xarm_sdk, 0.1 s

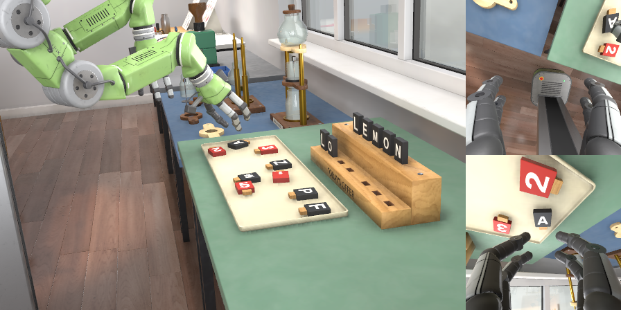R 509 -12 80, 55 15 -82, -27 96 0, 40, tips 19 -28 147, 18 28 147, -18 27 146, -18 -27 146. L 346 169 147, 6 -5 -100, 10 -99 5, 126, tips 18 74 147, 18 -74 147, -18 -74 147, -18 74 147. Base. Camera -14 -1406 460, 33 89 -31, 93 -36 -8
right.set_servo_cartesian([509.2, -12.2, 79.6, -179.8, 35.0, -164.2])
right.set_gripper_position(267)
right.move_thumb(18.5, -27.8, 146.7)
right.move_index(18.4, 27.9, 146.5)
right.move_middle(-18.4, 27.4, 146.3)
right.move_ring(-18.4, -27.2, 146.3)
left.set_servo_cartesian([345.7, 169.4, 147.0, 176.9, -3.0, 5.7])
left.set_gripper_position(850)
left.move_thumb(18.4, 74.0, 146.6)
left.move_index(18.4, -74.1, 146.5)
left.move_middle(-18.4, -74.1, 146.5)
left.move_ring(-18.4, 74.1, 146.5)
base.move(0.0, 0.0, 0.0)

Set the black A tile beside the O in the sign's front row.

right.set_servo_cartesian([508.5, -12.4, 72.2, -179.9, 35.1, -164.3])
right.set_gripper_position(268)
right.move_thumb(18.5, -27.9, 146.7)
right.move_index(18.4, 28.0, 146.4)
right.move_middle(-18.4, 27.7, 146.4)
right.move_ring(-18.4, -27.6, 146.3)
left.set_servo_cartesian([345.9, 169.6, 146.9, 176.9, -3.0, 5.7])
base.move(0.1, 0.0, 0.0)
